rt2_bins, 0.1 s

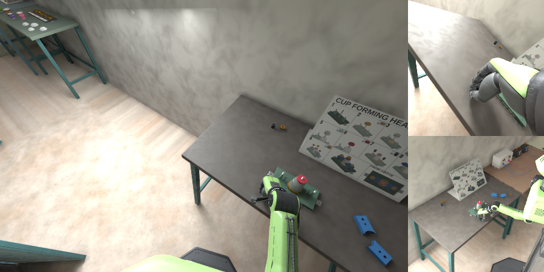R 449 -154 23, 0 0 -100, 100 0 0, 9, tips 16 33 124, 24 54 125, 6 61 126, -10 40 60. Base. Camera 123 19 752, 60 15 -78, 25 -97 0

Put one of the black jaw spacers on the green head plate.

0 128 128 134 128 128 128 255 128 128 128 128 128 128 128 128 128 128 128 128 128 128 128
